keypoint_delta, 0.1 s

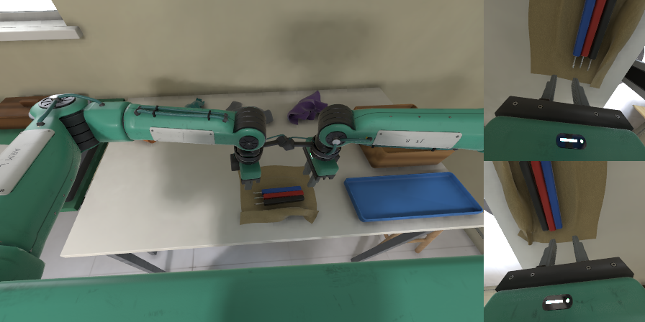R 201 512 323, -1 100 -1, -12 1 99, 33. L 15 511 312, 0 100 -1, 12 0 -99, 31. Head -3 53. Camera 571, 0 80 60, 100 0 0

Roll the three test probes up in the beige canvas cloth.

R499508533499501502500500502 L498508535499500502500500502
